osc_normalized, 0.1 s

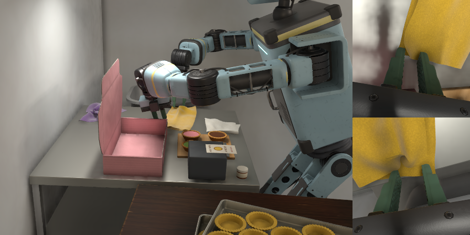R 453 -219 22, 2 5 -100, 100 -8 1, 30. L 518 16 24, -27 -17 -95, -96 8 26, 19. Base. Camera 460 1450 580, 0 -94 -35, -100 -1 3

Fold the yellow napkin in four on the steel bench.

[0.007, -0.002, 0.004, 0.000, 0.000, 0.000, 0.37, 0.029, -0.004, 0.007, 0.000, 0.000, 0.000, 0.65, 0.000, 0.000, 0.000]
